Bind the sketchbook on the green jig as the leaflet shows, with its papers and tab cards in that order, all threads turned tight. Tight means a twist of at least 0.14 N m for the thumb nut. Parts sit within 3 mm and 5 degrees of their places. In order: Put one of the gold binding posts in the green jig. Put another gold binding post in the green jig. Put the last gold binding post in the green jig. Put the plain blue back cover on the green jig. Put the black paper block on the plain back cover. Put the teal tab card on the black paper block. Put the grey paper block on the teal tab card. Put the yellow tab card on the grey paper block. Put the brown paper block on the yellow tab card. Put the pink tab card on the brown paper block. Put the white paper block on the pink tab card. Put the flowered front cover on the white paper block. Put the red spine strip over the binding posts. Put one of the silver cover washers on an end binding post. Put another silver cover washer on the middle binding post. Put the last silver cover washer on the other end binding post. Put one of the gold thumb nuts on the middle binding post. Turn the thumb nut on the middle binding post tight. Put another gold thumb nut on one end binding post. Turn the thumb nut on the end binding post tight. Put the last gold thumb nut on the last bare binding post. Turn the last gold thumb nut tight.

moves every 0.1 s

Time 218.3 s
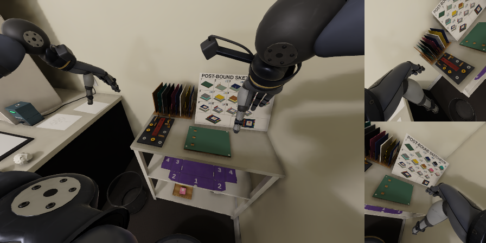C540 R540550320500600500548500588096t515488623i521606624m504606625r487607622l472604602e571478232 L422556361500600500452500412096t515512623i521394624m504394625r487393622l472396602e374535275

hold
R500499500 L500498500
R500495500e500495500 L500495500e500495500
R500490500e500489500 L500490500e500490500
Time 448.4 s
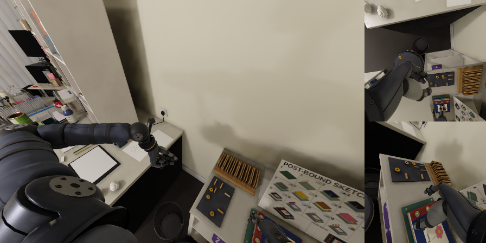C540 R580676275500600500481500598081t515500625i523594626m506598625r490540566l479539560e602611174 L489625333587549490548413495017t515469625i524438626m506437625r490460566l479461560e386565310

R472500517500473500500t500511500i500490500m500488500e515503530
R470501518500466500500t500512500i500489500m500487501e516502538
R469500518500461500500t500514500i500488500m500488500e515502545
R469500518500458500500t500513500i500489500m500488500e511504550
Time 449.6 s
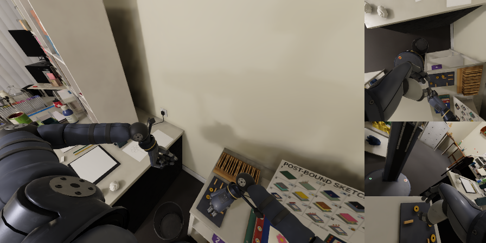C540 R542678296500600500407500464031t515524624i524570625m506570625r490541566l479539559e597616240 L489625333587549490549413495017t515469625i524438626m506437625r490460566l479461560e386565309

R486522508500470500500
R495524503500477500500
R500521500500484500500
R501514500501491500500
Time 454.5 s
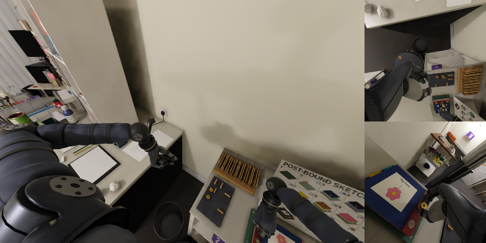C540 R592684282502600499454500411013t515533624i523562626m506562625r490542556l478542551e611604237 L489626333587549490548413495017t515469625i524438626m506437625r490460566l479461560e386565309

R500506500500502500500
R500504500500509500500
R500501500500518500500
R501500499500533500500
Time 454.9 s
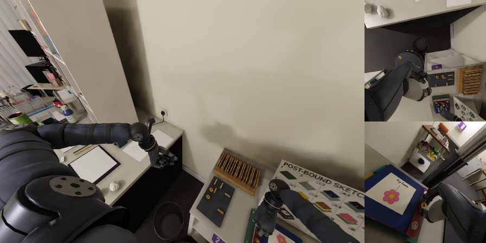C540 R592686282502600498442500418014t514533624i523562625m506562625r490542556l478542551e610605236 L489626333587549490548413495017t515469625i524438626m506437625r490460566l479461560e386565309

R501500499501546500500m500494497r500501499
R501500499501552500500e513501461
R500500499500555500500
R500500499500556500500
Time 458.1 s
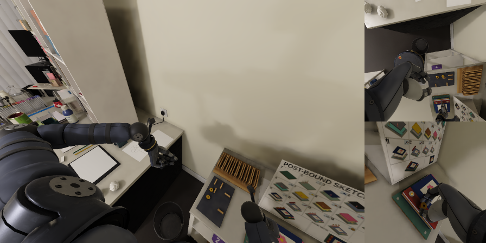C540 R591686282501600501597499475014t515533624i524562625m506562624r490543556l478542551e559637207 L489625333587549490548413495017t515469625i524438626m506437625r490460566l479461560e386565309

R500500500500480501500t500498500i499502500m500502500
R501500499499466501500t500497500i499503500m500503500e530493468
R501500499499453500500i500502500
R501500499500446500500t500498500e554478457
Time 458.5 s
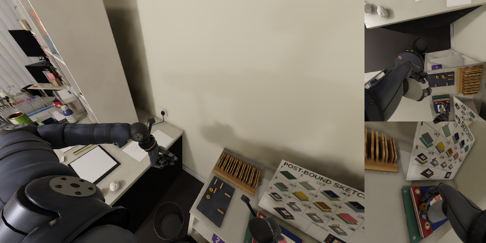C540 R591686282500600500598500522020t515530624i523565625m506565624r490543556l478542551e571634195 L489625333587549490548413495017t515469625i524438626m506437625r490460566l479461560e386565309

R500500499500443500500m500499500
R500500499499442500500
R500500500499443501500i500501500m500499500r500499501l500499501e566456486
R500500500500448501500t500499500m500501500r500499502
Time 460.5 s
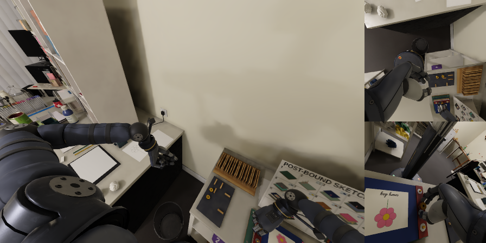C540 R591686282500600501409500458023t515528624i524566625m506566625r490540566l479539560e619597229 L489625333587549490549413495017t515469625i524438626m506437625r490460566l479461560e386565309

R500500500499444499500e485498541
R500500500500447499500t500504500i500496500m501496500
R501500500500459499500i500495500m501495500
R500500500499474499500t500504500i500495500m500495500
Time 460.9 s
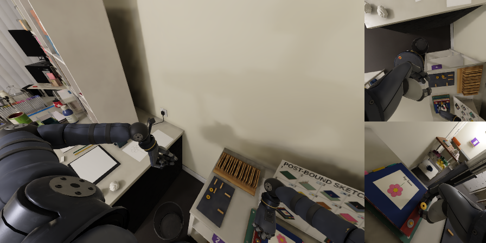C540 R592685282500600500466500406017t515530624i524563626m507562625r490540566l479539560e614596242 L489625333587549490548413495017t515469625i524438626m506437625r490460566l479461560e386565309

R500500500500487499500t500501500i500496500m500497500
Rt501506498i500497499m500498499l500500499
Rt501513496i499495498m500495498r500500497l500500498
Rt502519494i498493497m499493497l501500497
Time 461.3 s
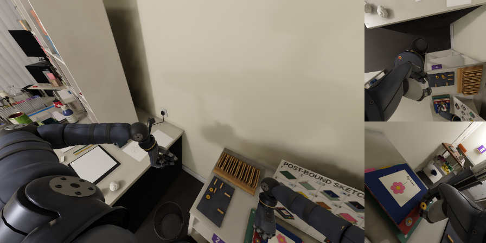C540 R591685282500600500473500404015t515531624i524562625m507561625r490540565l479539559e613596244 L489625333587549490548413495017t515469625i524438626m506437625r490460566l479461560e386565309

Ri498492497r500500497
R500500500500501500500i499490497m499492497r500500497l501501497
R500500500500509500500r500500497
R500500500500519500500r500500497l500500498
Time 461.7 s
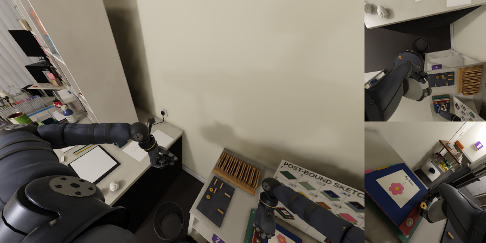C540 R591686282500600500464500407013t515533624i524561625m506560625r490540561l479540555e613597244 L489625333587549490548413495017t515469625i524438626m506437625r490460566l479461560e386565309

R501500499500534500500r500500497l500500498e508501485
R501500499500547500500
R501500500500554500500r500501498l500501498
R500500499501556500500e515500458
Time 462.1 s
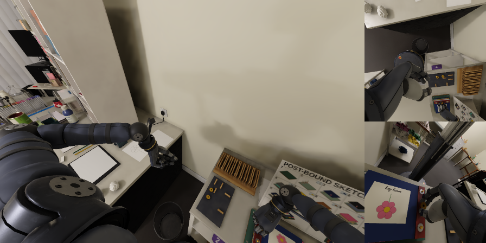C540 R591686282500600499418500443013t515533624i524561625m506560625r491540559l479540553e617598233 L489625333587549490548413495017t515469625i524438626m506437625r490460566l479461560e386565309

R500500499501557500500
R500500499501557500500r499501498l500501499
R500500500501557500500e511493452
R500500500501555500500
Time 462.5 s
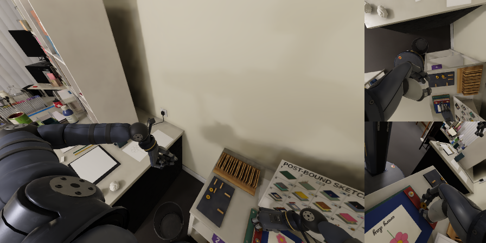C540 R592686282501600499406501535013t515533624i524561625m506560625r490541557l478541552e623596214 L489626333587549490548413495017t515469625i524438626m506437625r490460566l479461560e386565310

R500500499501548500500r500502499l500501499
R500500499501541500500
R500500500501534500500
R499500500500528500500
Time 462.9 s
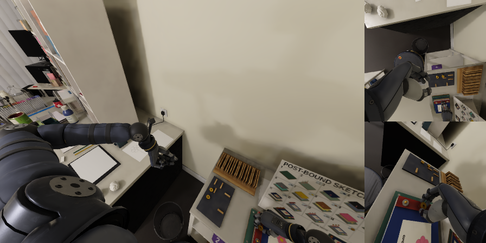C540 R592686282501600499441501581013t515533624i525561625m506560625r490543556l478542551e625592202 L489626333587549490548413495017t515469625i524438626m506437625r490460566l479461560e386565309

R499500500500525500500
R499500499500525500500
R499500500501526500500
R499500500501527500500
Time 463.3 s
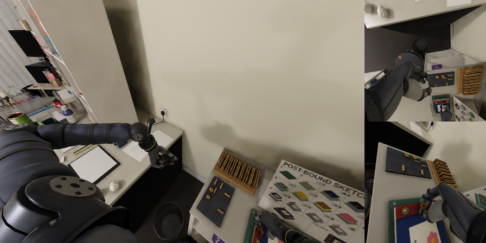C540 R591686282500600500476500597013t514533624i524561625m506560625r490543556l478542551e621596195 L489626333587549490548413495017t515469625i524438626m506437625r490460566l479461560e386565309

R500500500500530500500
R500500501500532500500
R500500501500536499500
R500500500500541499500
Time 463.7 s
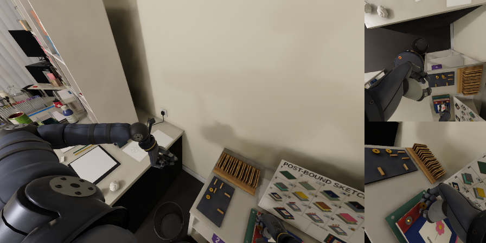C540 R591686282500600500526500597013t514533624i524561625m506560625r490543556l478542551e609609186 L489626333587549490548413495017t515469625i524438626m506437625r490460566l479461560e386565309

R500500500500547499500
R500500501500552499500
R500500501500556500500e440542520
R500500501500557500500
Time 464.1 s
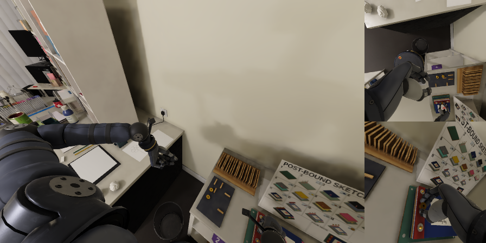C540 R592686282499600501587500549013t514533624i524561625m506560625r490543556l478542551e586627188 L489625333587549490548413495017t515469625i524438626m506437625r490460566l479461560e386565310

R500500501499556499500e444529541
R499500501499555499500
R499500501499545500500
R499500501499530500500
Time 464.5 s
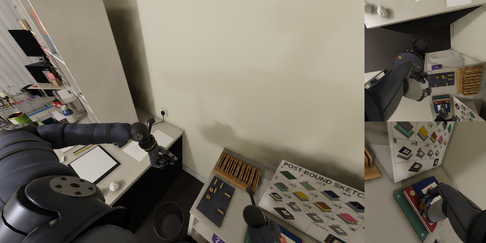C540 R592686281500600500599500484013t514533624i524561625m506560625r490543556l478542551e565636204 L489625333587549490548413495017t515469625i524438626m506437625r490460566l479461560e386565309

R499500501499516500500t504516495i497490497
hold
R500500500500501500500
hold
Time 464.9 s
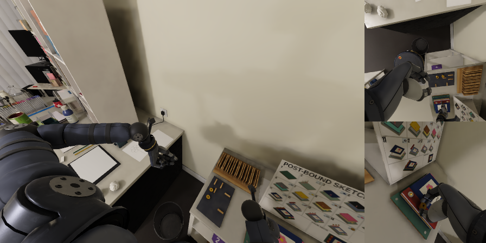C540 R591686282500600500595500470013t516532624i523561626m506559625r490543556l478542551e561637208 L489625333587549490548413495017t515469625i524438626m506437625r490460566l479461560e386565310

Rt502514496i499491497m500495498
R500500501500499500500t501507498i499496499m500498499
R500500500500497500500t500499500i500501500m500501500e506499498
R500500500500491500500t500498500i500502500m500502500
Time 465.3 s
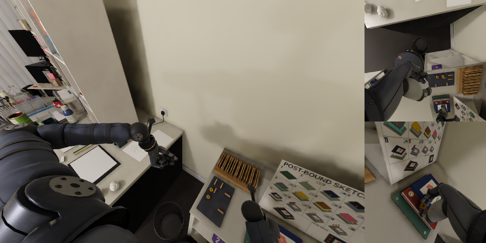C540 R591686282501600500596499472015t515531624i523562626m506560625r490543556l478542551e562637208 L489625333587549490548413495017t515469625i524438626m506437625r490460566l479461560e386565309

R500500500500483500500t500497500i500503500m500503500
R500500500500469501500t500497500i500503500m500504500
R501500500500456500500i500503500e539488462
R501500499500447500500t500499500m500503500r500500501l500500501
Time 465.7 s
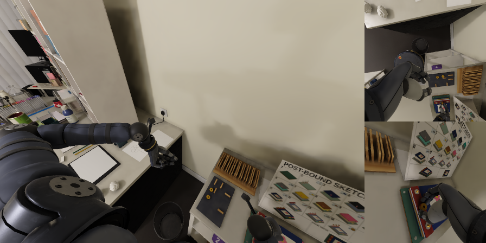C540 R592686282501600500597499526022t515528624i523566626m506564625r490543556l478542551e573634197 L489625333587549490548413495017t515469625i524438626m506437625r490460566l479461560e386565309

R500500499500443501500r500498504l500498504
R500500500500442501500r500499503l500499503e562462471
R500500500500443501500r500499502
R500499500500446501500m501501500r500498504l501498503
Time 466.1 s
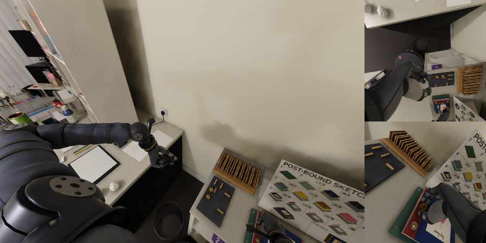C540 R591686282501600499543501590023t515528624i523567626m506566625r490541559l478541554e598619185 L489625333587549490548413495017t515469625i524438626m506437625r490460566l479461560e386565310

R500499500500450501500r500497504l501498503
R501500500500456501500l500500502
R501499500501461501500r500500502l500500502
R501499500501466501500
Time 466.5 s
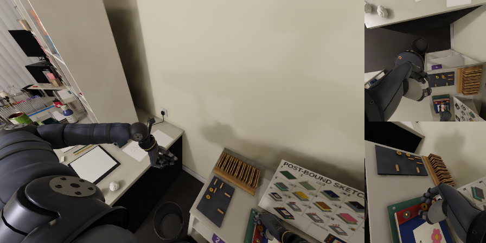C540 R591686282501600499480501598024t515528624i523567626m507567625r490539563l478539557e617602190 L489625333587549490548413495017t515469625i524438626m506437625r490460566l479461560e386565309

R502499500500471501500r500501501l501499503
R502499501500473501500r500501501l501500502
R503500501500474500500r500501502
R503500501500475500500
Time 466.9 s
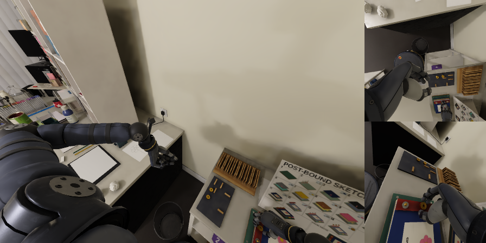C540 R592686282501600499443501582024t515528624i523567626m507567625r490540565l479539559e625591201 L489625333587549490548413495017t515469625i524438626m506437625r490460566l479461560e386565309

R500500500500472500500
R499499500500468501500
R499499501500460501500
R499499501500450500500e494509535
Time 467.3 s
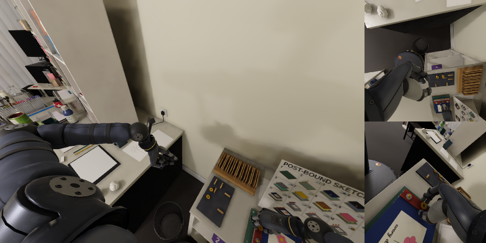C540 R592686282500600500409500540024t515528624i523567626m507567625r490540566l479539560e624593209 L489625333587549490548413494017t515469625i524438626m506437625r490460566l479461560e386565310

R499500501500444500500
R500500501500443500500
R500500501499442500500e487503550
R500500500499442499500
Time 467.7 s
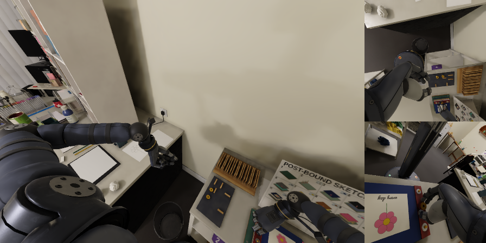C540 R591686282500600500410500457024t515528624i523567626m507567625r490540566l479539560e620596228 L489625333587549490549413495017t515469625i524438626m506437625r490460566l479461560e386565309

R501500500500443499500
R501500500500444499500i500498500m500499500e485496537
R501500501499454499500t500504500i500494500m500495500
R501500501499468499500
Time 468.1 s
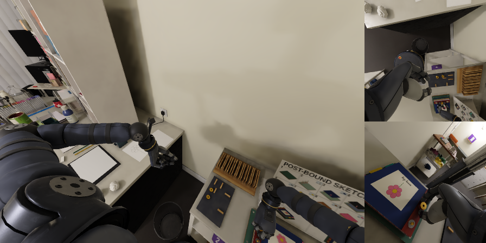C540 R592686282499600499463499407019t515529624i523563626m507564625r490540566l479539560e614595243 L489625333587549490548413495017t515469625i524438626m506437625r490460566l479461560e386565309

R500500500500481499500t500504500i500495499m500495500
Rt500499500i500498499m500499500
Rt500506498i500495498m500497498r500500499l500500499
Rt501514496i499492498m499495498r500500497l500500497
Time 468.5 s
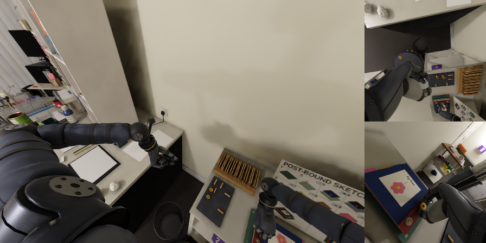C540 R591686282500600500473500404016t515530624i524562625m507561625r490540566l479539559e613595246 L489625333587549490548413495017t515469625i524438626m506437625r490460566l479461560e386565310

Rt501519494i499490497m499493497
R500500500500505500500i498490497r500500497
R500500500500514500500i498489497m500492497r500500497l501501498
R501500499500528500500t503516495l501501498
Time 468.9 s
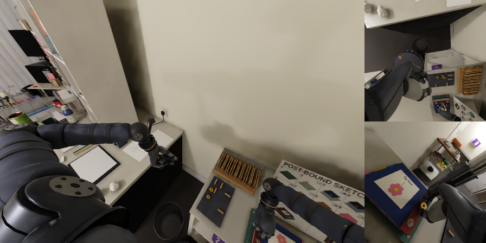C540 R591686282500600500459500409013t514533624i524561626m506561625r490540561l479540556e613595244 L489625333587549490548413495017t515469625i524438626m506437625r490460566l479461560e386565309

R501500499500543500500r500500497l501501498
R500500500501553500500r500500497l500500498e515501468
R501500500501556500500
R501500500500557500500t502516495m500493497r500501497l500500498
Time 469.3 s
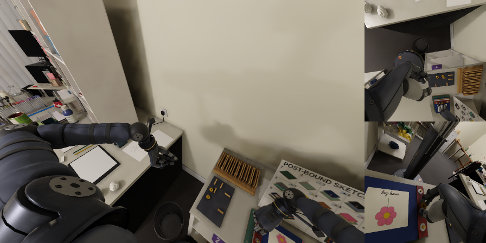C540 R592686282500600499406500465013t515532624i524560626m506560625r491540559l479540553e619596231 L489625333587549490548413495017t515469625i524438626m506437625r490460566l479461560e386565309

R500501500500558500500e513498452
R500501499501557500500t502515495m500494497l500501498
R500500499501556499500i498491496r499501499e511490455
R501500499501551499500i498491497
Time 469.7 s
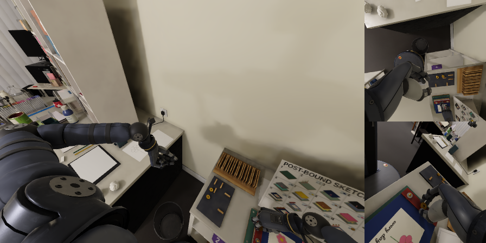C540 R592686282501600498412502548013t515532624i524560625m506560625r490541557l479541551e624594212 L489625333587549490548413495017t515469625i524438626m506437625r490460566l479461560e386565310

R501501500501543500500r499502499l500501499
R500501500501534500500t503516495i498489497
R499500499501527500500
R499500499501524500500i498489496m499493497
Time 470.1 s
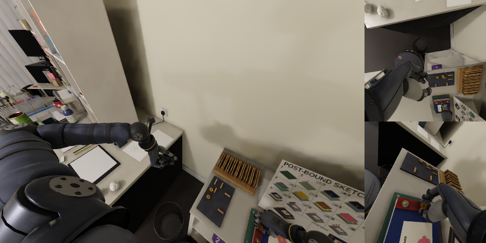C540 R592686282500600499445501584013t515533624i525560626m506560625r490543556l478542551e626590203 L489625333587549490548413495017t515469625i524438626m506437625r490460566l479461560e386565309

R499500500500523500500
R499500500500524500500
R499500500500525500500m500494498
R500500500501527500500
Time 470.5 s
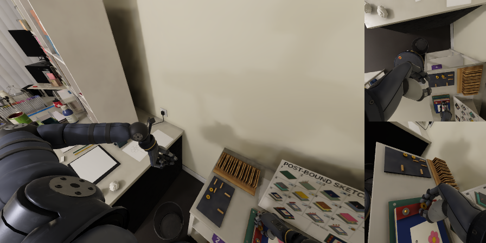C540 R591686282500600499479501598012t515532624i524560625m506560625r490543556l478542551e622596195 L489625333587549490548413495017t515469625i524438626m506437625r490460566l479461560e386565309

R500500501501529499500
R500500501500532499500
R500500501500538500500
R501500501500544500500
